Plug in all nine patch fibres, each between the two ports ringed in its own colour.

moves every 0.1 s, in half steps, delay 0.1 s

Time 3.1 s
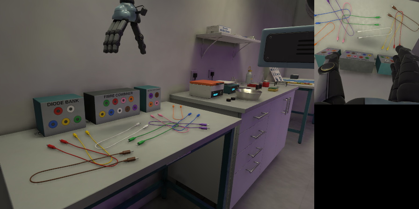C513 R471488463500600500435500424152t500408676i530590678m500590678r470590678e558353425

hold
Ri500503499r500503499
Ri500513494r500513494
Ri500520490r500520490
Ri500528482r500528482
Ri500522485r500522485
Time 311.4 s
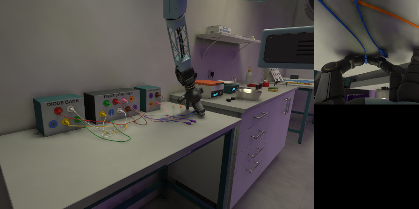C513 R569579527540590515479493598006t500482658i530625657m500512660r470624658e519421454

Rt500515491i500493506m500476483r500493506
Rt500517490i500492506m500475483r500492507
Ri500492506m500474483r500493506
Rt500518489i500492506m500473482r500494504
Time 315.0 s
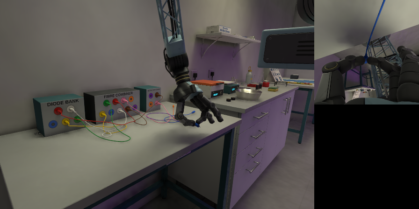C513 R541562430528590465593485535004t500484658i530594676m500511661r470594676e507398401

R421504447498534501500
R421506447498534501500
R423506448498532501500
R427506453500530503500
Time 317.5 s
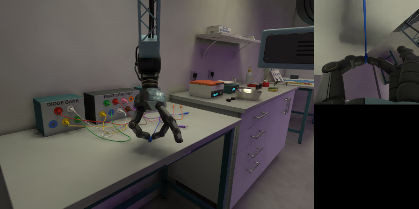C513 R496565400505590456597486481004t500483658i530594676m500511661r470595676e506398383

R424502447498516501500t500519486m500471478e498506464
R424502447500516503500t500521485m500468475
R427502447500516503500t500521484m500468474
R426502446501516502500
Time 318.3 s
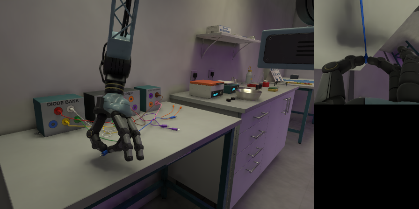C513 R464566378495590456590485459004t500484658i530594676m500511661r470595676e505401368

R427500441500510500500e497520457
R430502442500508500500
R437502449500508503500
R448502456500508503500
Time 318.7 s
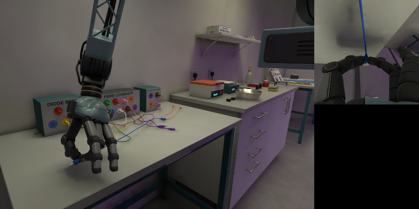C513 R449566366492590456587485453004t500484658i530594676m500511661r470595676e504406360

R460500466m500468475
R469500474t500518487i500497501m500472480r500497501
R480500483500502500500t500515489i500493503m500477484r500493503
R487500488500504500500t500512492i500493503m500482488r500493503
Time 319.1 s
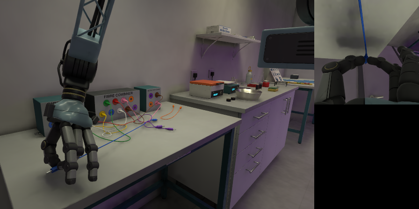C513 R440566359490590457585486450004t500484658i530594676m500511661r470595676e504409356

R489500491t500510493i500498501m500484490r500497501
R492500494i500502499r500502499
R495500497
Ri500504498r500504498
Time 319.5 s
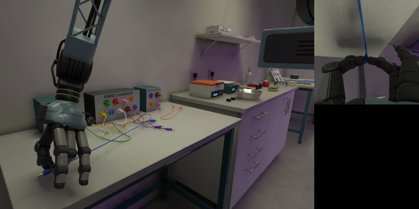C513 R437567356489590457585486449004t500483658i530589679m500511661r470588679e504410355

hold
hold
hold
Ri500501500r500502500
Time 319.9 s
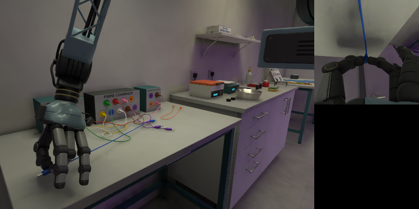C513 R437567356489590457585486449004t500483658i530593676m500511661r470593677e504410355

hold
R502500499
R504500489500498500500
R506498476500496500500
R507498462500492500500
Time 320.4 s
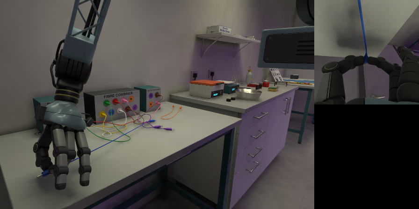C513 R437567355489590457585486449004t500483658i530594676m500511661r470595677e504410354

R510500451500490500500
R511500443500488500500
R512500441500488500500
R511498445500488500500
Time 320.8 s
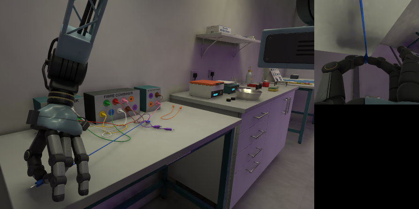C513 R439567344493590456589486456004t500483658i530594676m500511661r470595677e505410350

R510500457500490500500
R508500469500494500500
R506500479500496500500
R502498487
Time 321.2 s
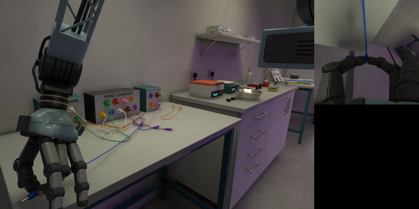C513 R441567336495590456591486461004t500483658i530594676m500511661r470595677e507410345

R502500493500498500500
R500500497
hold
hold
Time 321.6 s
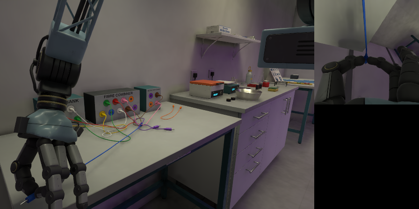C513 R441567334496590456592486462004t500483658i530594676m500511661r470595677e507410343

hold
hold
R502500499
R508500488500498500500
R514498477500496500500
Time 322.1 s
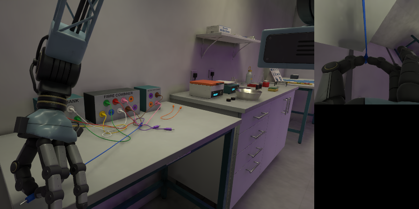C513 R441567334496590456592486462004t500483658i530594676m500511661r470595677e507410343

R522498465500494500500
R525500456500494500500
R529500448500492500500
R532498445500492500500
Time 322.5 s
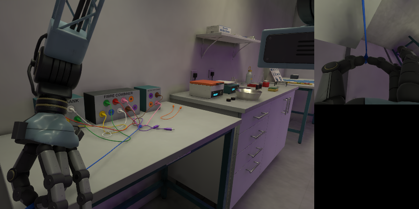C513 R445567327497590456593486466004t500483658i530594676m500511661r470595677e509408340

R533498444500490500500
R533498444500490500500
R533500444500492500500e519496464
R533500444500492500500
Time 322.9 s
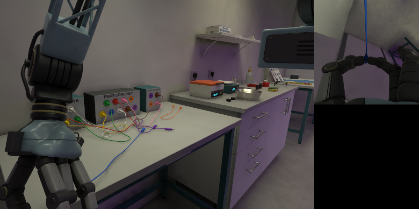C513 R453567314501590456595486473004t500483658i530594676m500511661r470595677e512407334

R529500451500492500500
R524498460499494498500
R519500473499496498500
R513500481500496500500
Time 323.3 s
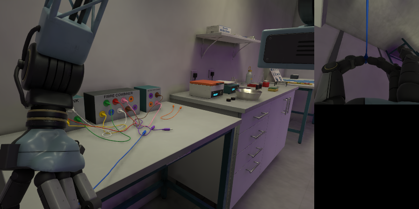C513 R458567305503590456596485477004t500483658i530594676m500511661r470595677e516406328

R508500488
R503498492
hold
hold
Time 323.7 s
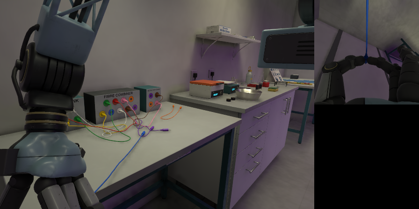C513 R460567302503590456597486479004t500483658i530594676m500511661r470595677e517405327

hold
hold
hold
hold
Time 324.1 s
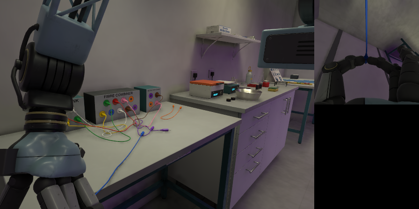C513 R460567302504590456597486479004t500483658i530594676m500511661r470595677e517405327

hold
hold
hold
hold
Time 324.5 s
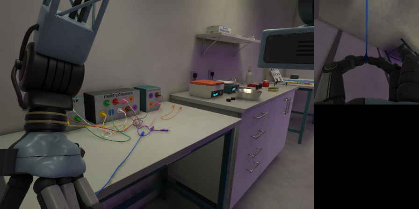C513 R460567302504590456597486479004t500483658i530594676m500511661r470595677e517405327

hold
hold
hold
hold
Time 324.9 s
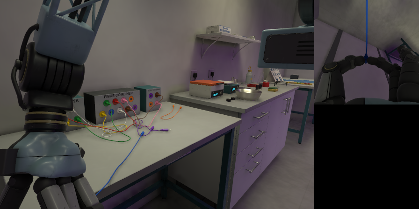C513 R460567302504590456597486479004t500483658i530594676m500511661r470595677e517405327

hold
hold
hold
hold
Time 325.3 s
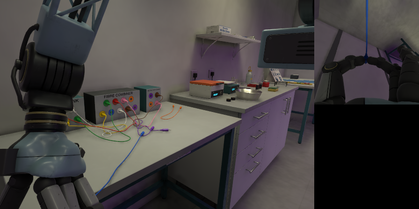C513 R460567302504590456597486479004t500483658i530594676m500511661r470595677e517405327

hold
hold
R503500500e493496517
Re485492534
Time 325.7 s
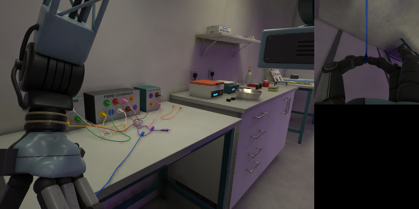C513 R460567302504590456597486479004t500483658i530594676m500511661r470595677e517405327

Re483488544
R498498501e481490546
Re483492544
Re483494544
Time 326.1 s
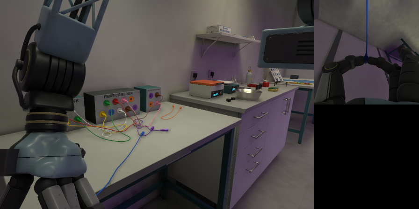C513 R460567302503590456597486479004t500483658i530594676m500511661r470595677e514403335

Re484496543
Re484498543
Re486498542
R503492500e494492532
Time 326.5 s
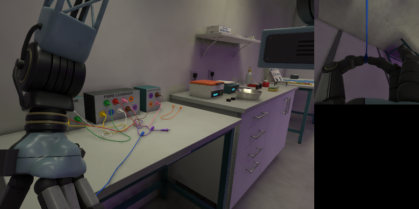C513 R460567302503590456597486479004t500483658i530594676m500511661r470595677e510402344

R510478499502498499500e506480510
R521456497504496499500e525460489
R531432496507494499500e544438474
R544416496509492498500t500511493m500482489e562422464
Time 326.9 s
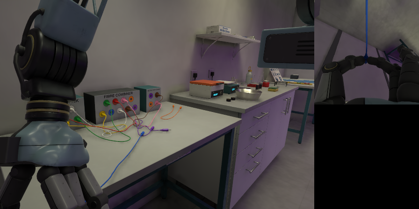C513 R463561302505591458597486480004t500483658i530594676m500511661r470595677e512398347

R551404498511490498500t500514491i500501500m500479486e575414461
R558400494511490498500t500516489m500476483
R563402493513488497500t500518488m500473481
R570406492513486497500t500520486m500470477
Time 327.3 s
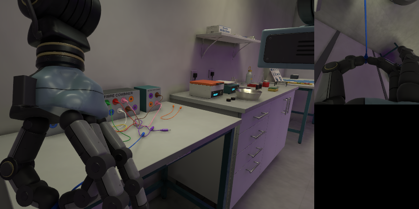C513 R474541301508593465598487485004t500483658i530595676m500511661r470595677e526381340

R576412489514484498500t500521484m500468474
R582416487516484497500
R586422486516482497500
R583430485514482498500i500499500
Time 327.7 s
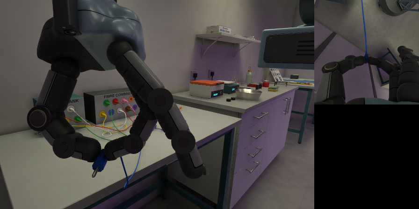C513 R490523299512596475599486495004t500484658i530595676m500511661r470595677e545365335

R574440488513484499500
R562452491511488498500
R544468493509490498500
R526480496507494499500
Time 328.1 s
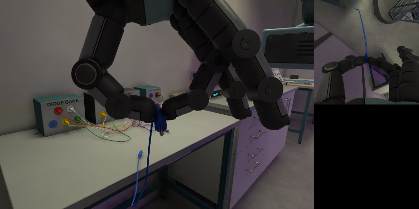C513 R504511297514598484599486504004t500484658i530594676m500511661r470595677e562355332

R516488497504496499500t500520485m500469476r500499500
R510492499t500518488i500497501m500473481r500497501
R504496499t500514490i500493503m500478485r500495502
Rt500511492m500483489r500495502
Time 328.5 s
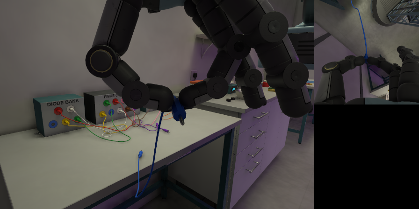C513 R507509296515598486599486506004t500484658i530593677m500511661r470593677e567353332

R500500500t500510493i500498501m500484490r500498501
Ri500503499r500501499
hold
R494496508500502500500i500504498r500503498
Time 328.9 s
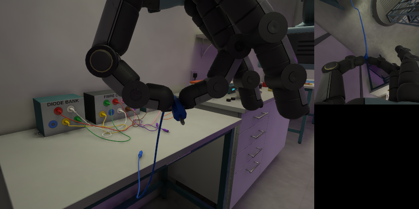C513 R507509296515598487599486506004t500483658i530589679m500511661r470590678e567353332

R479490518499508498500
R459482536497518497500
R441474554495528494500
R426468568493536492500
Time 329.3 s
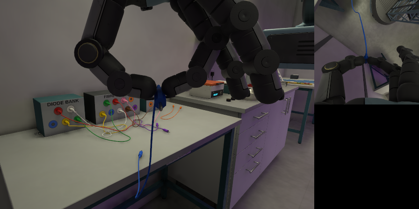C513 R502507301515598484599484498004t500483658i530593677m500511661r470593677e565353334

R419466577493540492500t500511493i500502500m500482489r500502500
R416468580493540492500t500514491m500479486
R416472580492542491500t500516489m500476483
R417478581491544492500t500518488m500473481
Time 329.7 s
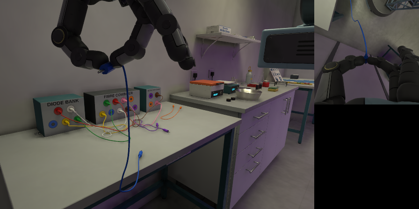C513 R487500315515596476594479474004t500483658i530595676m500511661r470595676e558353341

R419482584489546494500t500520486m500470477
R424490586489546494500t500521484m500468474
R426498586489548494500
R429510586486550493500
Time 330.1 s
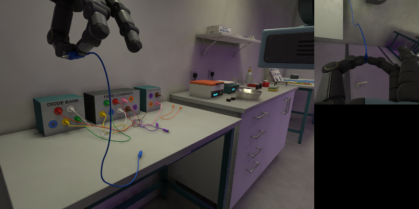C513 R468496334510593464577470444004t500484658i530595677m500511661r470595676e549356349

R434518585485550495500
R439526585483550496500
R444534584485552498500
R445540583485552498500
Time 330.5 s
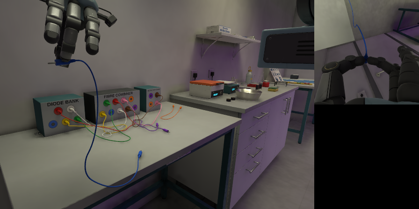C513 R453501352499588452550459424004t500484658i530595677m500511661r470595676e538361358

R449546582483552499500
R452552579482552500500
R455558579480552502500
R458562577481552503500
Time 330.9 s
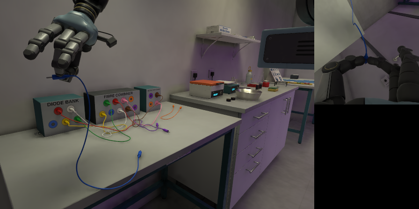C513 R442511368481581445519448416004t500484658i530595677m500511661r470595676e528369369

R460566575481552506500
R463568573481552506500
R464570571480552507500e458554553
R464574571482550510500
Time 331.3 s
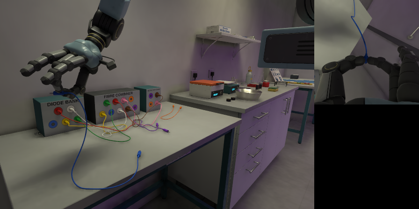C513 R433524384458573446490437423004t500484658i530595677m500511661r470595676e518378381

R463576570484550512500
R463578570485548510500
R464580571485546510500
R463582573488544511500e457584533
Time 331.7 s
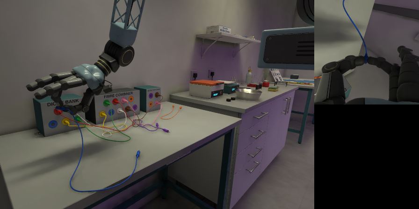C513 R424540400436563456470427439004t500484658i530595677m500511661r470595676e510392392

R460584575491542511500
R457584575494538508500
R455582576495534507500
R457568567498524504500
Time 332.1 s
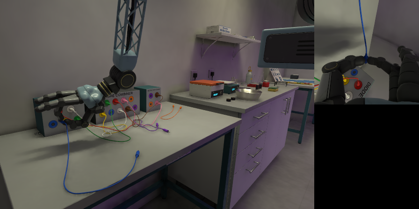C513 R415557417423557472459421455004t500484658i530595677m500511661r470595676e501410400

R461550553500512503500
R468532536
R479520521501502502500e493530504
R488510508
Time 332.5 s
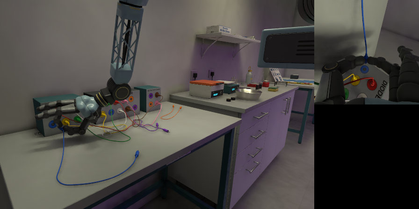C513 R407566428420555478456420459004t500484658i530595677m500511661r470595676e498423407

R494504500t500521487m500468476r500499500
Rt500518489i500498500m500472480r500497501
Rt500515491i500496501m500476484r500495502
Rt500512493m500481488r500495502
